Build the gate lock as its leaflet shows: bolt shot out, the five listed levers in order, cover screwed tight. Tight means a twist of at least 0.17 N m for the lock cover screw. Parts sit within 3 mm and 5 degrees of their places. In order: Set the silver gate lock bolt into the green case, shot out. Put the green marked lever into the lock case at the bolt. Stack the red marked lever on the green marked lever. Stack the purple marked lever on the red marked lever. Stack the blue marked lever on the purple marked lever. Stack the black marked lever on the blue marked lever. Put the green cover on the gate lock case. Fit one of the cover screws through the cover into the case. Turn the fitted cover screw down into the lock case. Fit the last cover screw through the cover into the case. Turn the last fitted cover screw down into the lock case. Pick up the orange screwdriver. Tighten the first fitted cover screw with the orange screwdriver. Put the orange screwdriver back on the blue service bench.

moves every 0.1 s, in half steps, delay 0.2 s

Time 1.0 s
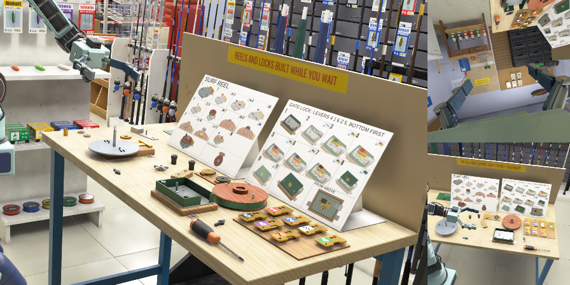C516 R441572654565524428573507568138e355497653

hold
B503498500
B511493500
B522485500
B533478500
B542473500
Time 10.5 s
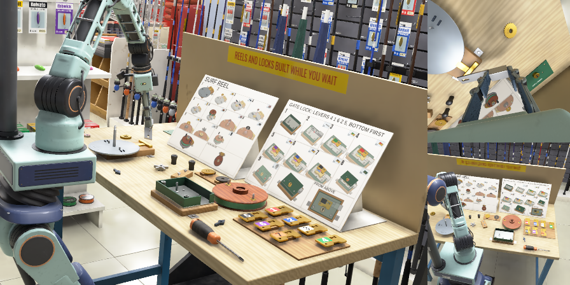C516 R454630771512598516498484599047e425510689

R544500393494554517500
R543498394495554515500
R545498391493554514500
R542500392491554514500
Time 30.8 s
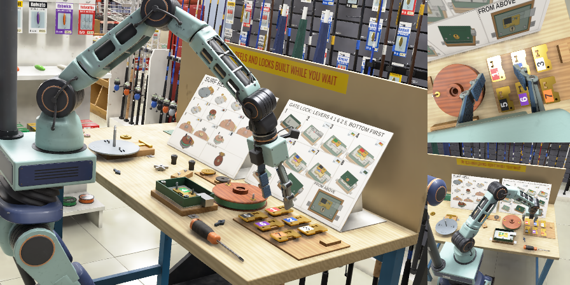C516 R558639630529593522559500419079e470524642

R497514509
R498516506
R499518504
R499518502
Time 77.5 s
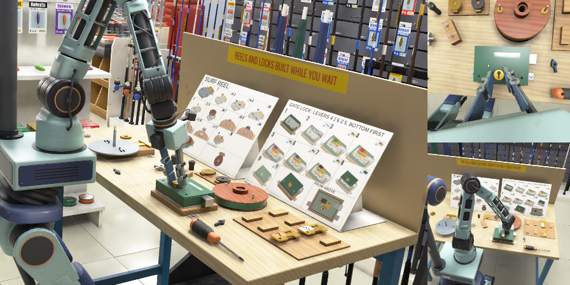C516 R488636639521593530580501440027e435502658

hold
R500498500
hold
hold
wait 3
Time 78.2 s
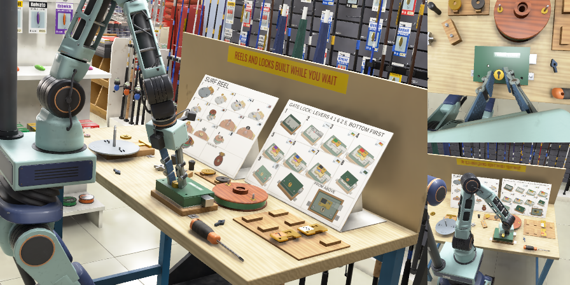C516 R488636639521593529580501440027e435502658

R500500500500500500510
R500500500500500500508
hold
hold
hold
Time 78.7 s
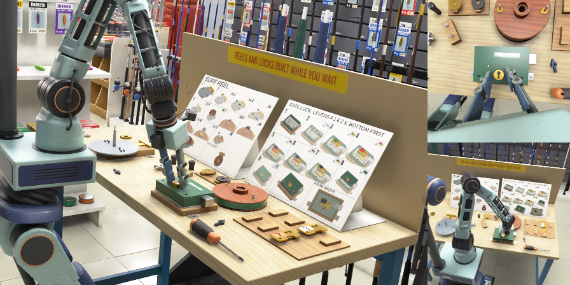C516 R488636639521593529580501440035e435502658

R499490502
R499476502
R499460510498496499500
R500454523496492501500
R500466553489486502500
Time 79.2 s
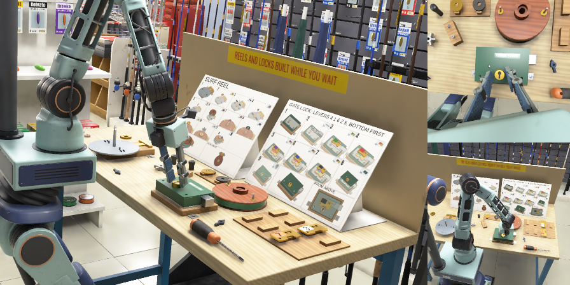C516 R488632640521593529581500441035e428500655

R501486581482478504500
R503502601477470505500
R502508609476468507500
R499512612478468507500
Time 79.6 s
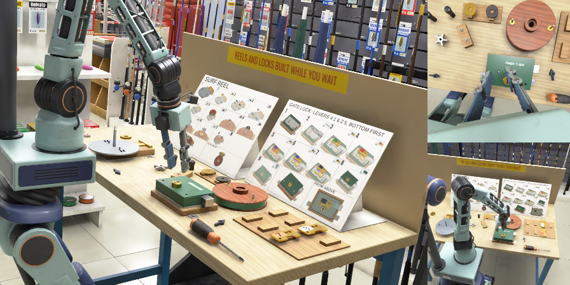C516 R488627652516596522588497452035e417498651

R497512611480468510500
R496516602481468510500e515524601
R497520592484472509500e515530596
R498528567491480507500e518528574
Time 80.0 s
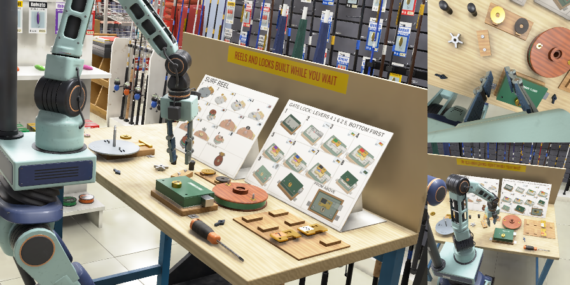C516 R488630676505600507597496476035e420501670

R499536540496488505500
R501534515499494502500
R501524504
R500512500
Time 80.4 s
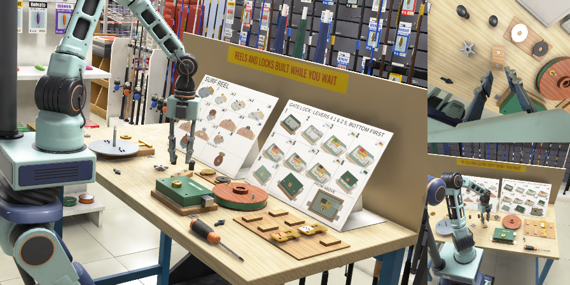C516 R488637689500600499599500490035e424507684

hold
hold
hold
R499504502500500500491
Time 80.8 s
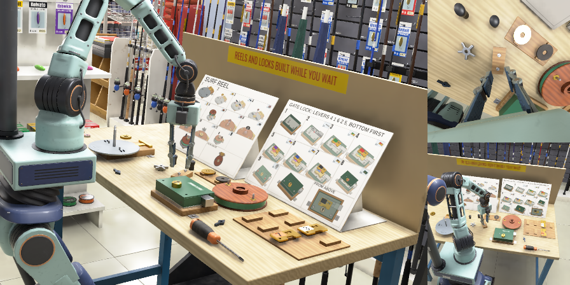C516 R488639689500600500599500490035e425507684

R498510506
R498514506
R499516504
R499518502
R500518500
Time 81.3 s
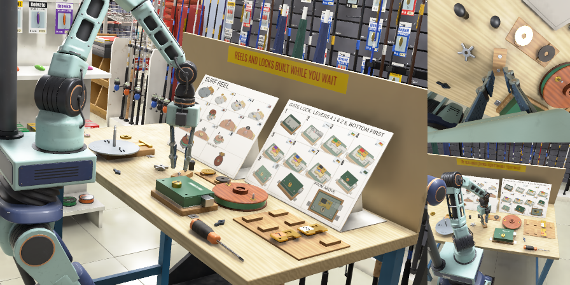C516 R487641690500600500599500490026e427508686

R500516500
R500512500
R500506500
hold
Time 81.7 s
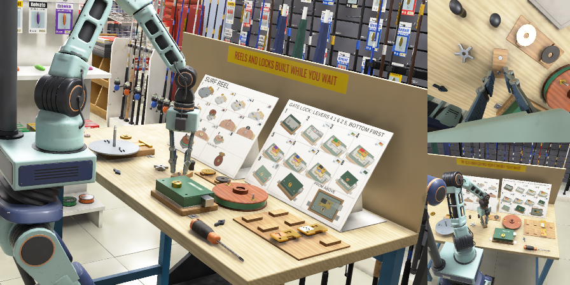C516 R487645690500600500599500490026e429510687

hold
R500500500500500500474
hold
hold
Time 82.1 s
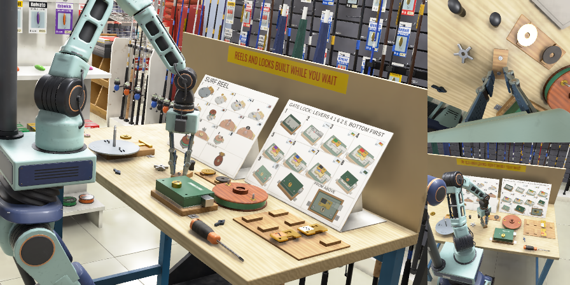C516 R487645690500600500599500490023e429510687

hold
hold
hold
R500498500
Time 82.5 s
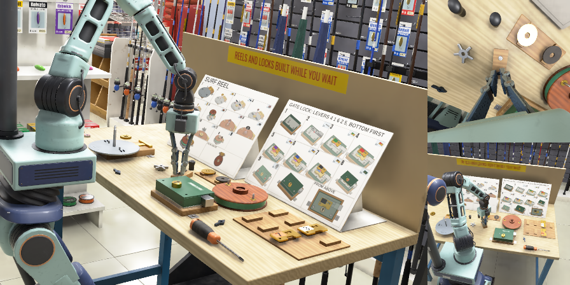C516 R487645690500600500599500490009e429510687

R500488500
R500476500
R500456500
R501440498
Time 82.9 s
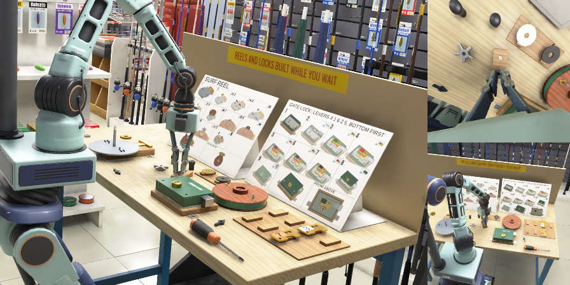C516 R487643690500600500599500490009e427509686

R503438484500496500500e471478462
R506448466500490500500e479480459
R509468439499482502500
R510486417497476501500
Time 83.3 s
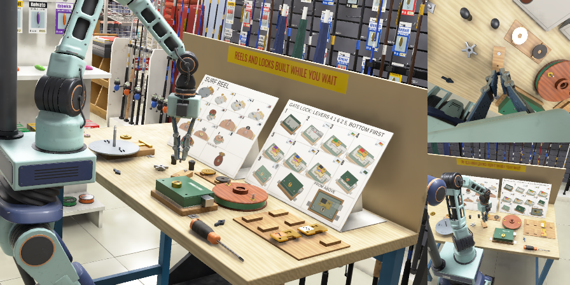C516 R488630685501600501600499495009e421503677

R513498403498472499500
R515500397498470499500
R515502397497472501500
R515502397497472501500e525502483
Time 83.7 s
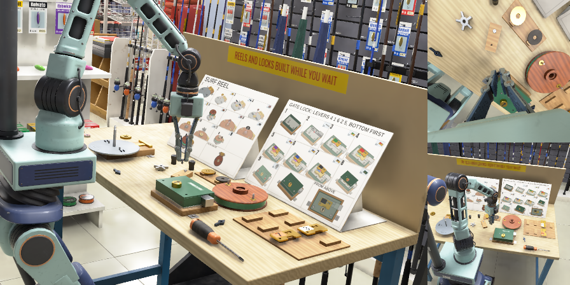C516 R491629667500600501599500514009e424501668

R516502395498470499500e529504485
R515502397498470499500
R514504401498470499500
R514506407498472499500
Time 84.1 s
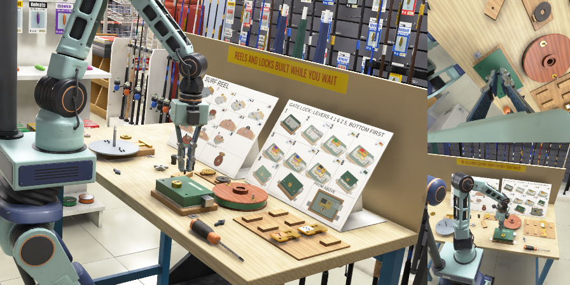C516 R494629642500600501593500537009e430502663

R512510424498478499500
R508514446498484499500
R504514472
R501510490
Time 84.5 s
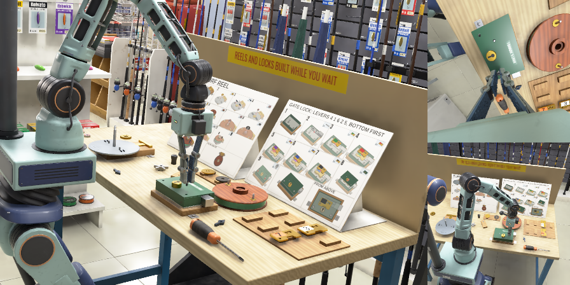C516 R496631628500600501586500550009e438504659

R501506498
hold
hold
hold
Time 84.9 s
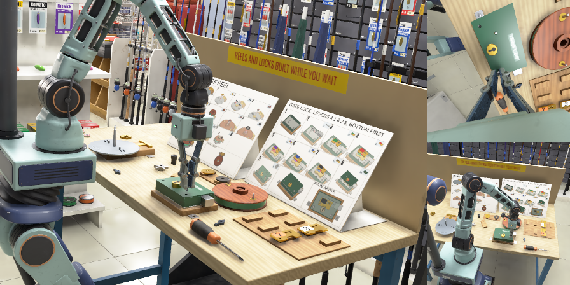C516 R496633626500600500586500551009e440504659

R499502502
R498506499499500502500
R499510497
R500510500
R500510500
R500510500
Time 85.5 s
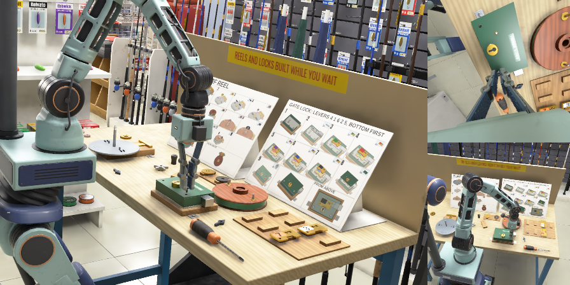C516 R496634626499600500586500551009e441505660

R500508500
R500506500
R500504500
R500504500
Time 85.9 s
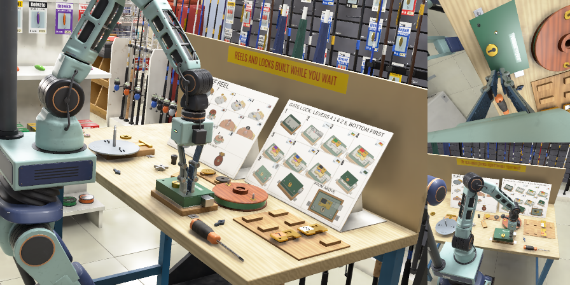C516 R496636626499600500586501551009e442506660

R500504500
R500504500e504504506
R500500500
hold
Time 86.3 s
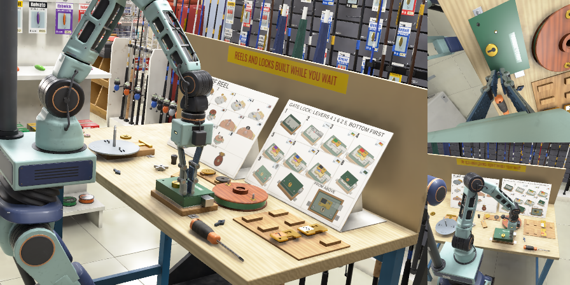C516 R496637626500600500586500551009e443506660

hold
hold
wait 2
R500500500500546500500
R500500500500594500500
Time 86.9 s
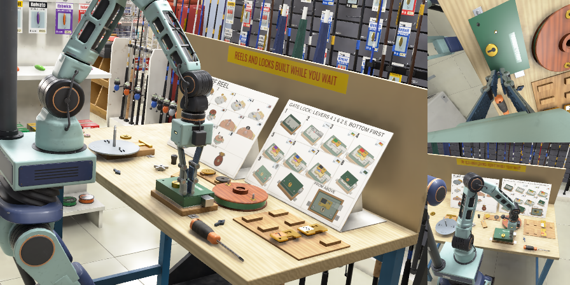C516 R496637626500600500586500551009e443506661

R497500501500612500500
R497500501500614500500
R497500501500614500500e514518543
R497500501500616500500
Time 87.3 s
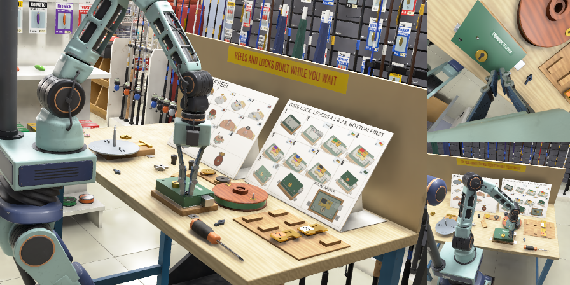C516 R496637626499600500597501477009e445508666

R497500501500616500500e518526551
R497500501500616500500
R497500501500614500500e519534555
R497500501500614500500
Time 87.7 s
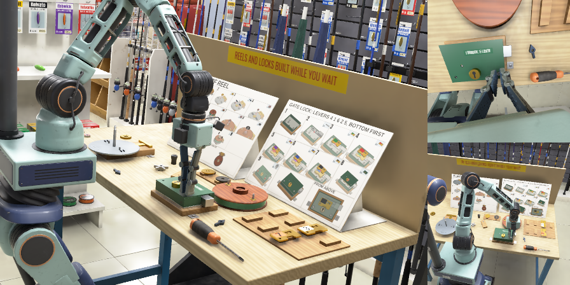C516 R497637626500600500555501416009e449513677

R497500501500614500500e519542553
R497500501500614500500
R497500501500612500500e521546550
R496500501500614500500
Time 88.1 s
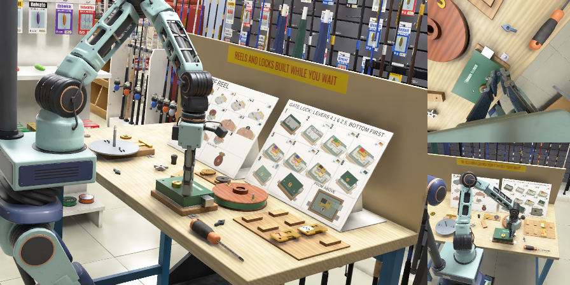C516 R497637626500600501472501404009e453522688

R496500501499616502500
R495500502499614502500e520552541
R495500502500616500500
R495500502500616500500e518552534
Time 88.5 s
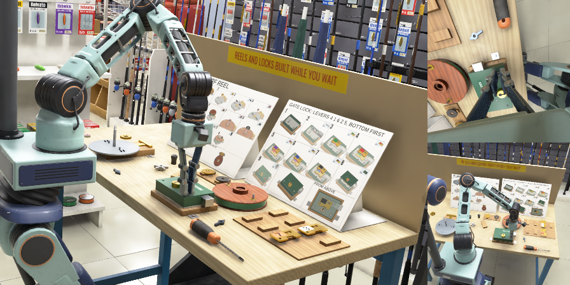C516 R497637626500600501409500458009e457532697

R495500502500616500500
R495500502499616502500e516550527
R495500502500614500500
R495500502500612500500e514548520
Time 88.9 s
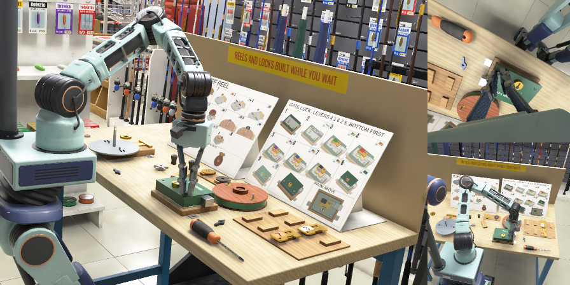C516 R497637626500600500414500552009e461543703

R495500502500614500500
R495500502499616502500e512544515
R495500502499614502500e512544513
R495500502500616500500
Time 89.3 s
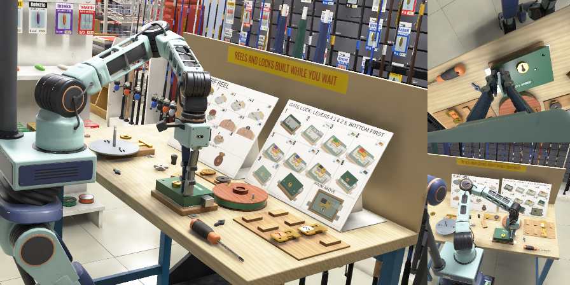C516 R497637626500600500482500598009e464552707

R495500502500614500500e512542508
R495500502500616500500
R495498502499616502500e511542504
R495500502500610500500e511548504
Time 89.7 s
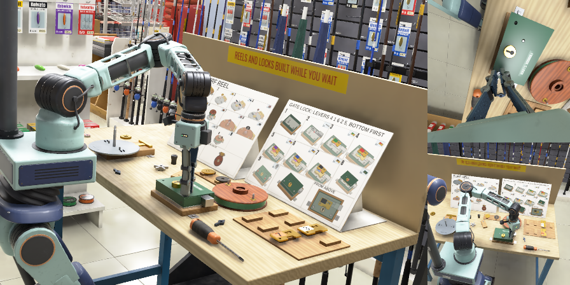C516 R497637626500600500554500584009e466561709

R495498502500568500500
R495498502501522503500
R495498502501504503500
hold
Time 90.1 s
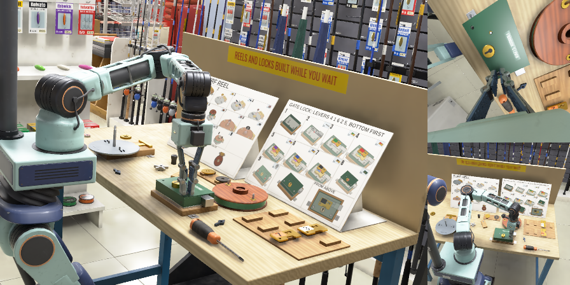C516 R497637626500600500593500537009e467567710

R500500500500500500500
hold
hold
hold
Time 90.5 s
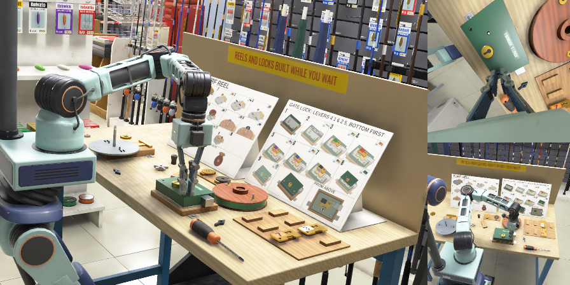C516 R497637626500600500593500536009e467567710

R499500502500500500510
R497498501502500501508
R495498502e503506499
hold
R498500499500496500500
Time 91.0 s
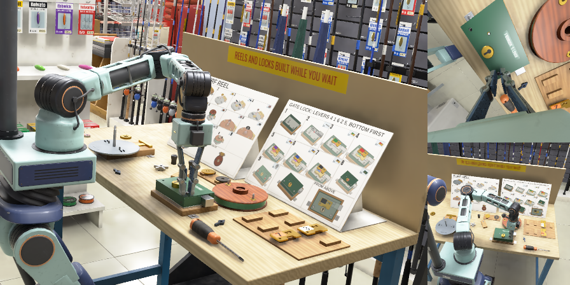C516 R497637627500600500593500536017e467568709

R501498498500462500500
R503500499499416502500e498480495
R503500499499394502500
R502500501502386501500e494466494
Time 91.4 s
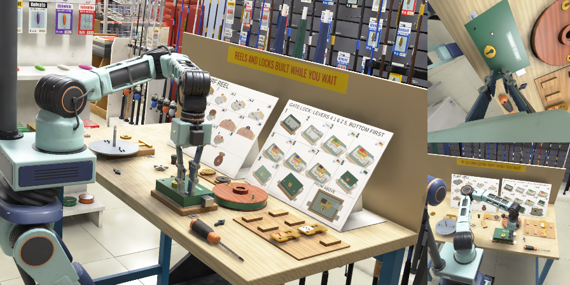C516 R496636626500600500584500554017e467566709

R500498500502386501500
R500498500500386500500e489464494
R500500500500388500500
R500500500500388500500e488462492
